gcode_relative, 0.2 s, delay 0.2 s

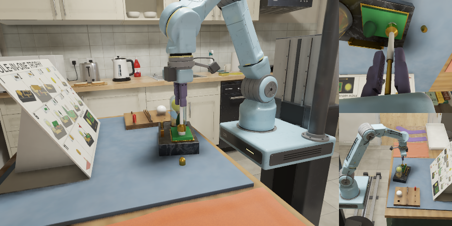R 485 228 152, -1 0 -100, -16 99 0, 17. Base. Camera 669 757 279, -26 -93 -27, -96 28 -4

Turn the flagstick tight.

G91 G1 X-2.0 Y-2.6 Z0.1 A0.2 B-0.3 C23.1 S16.7
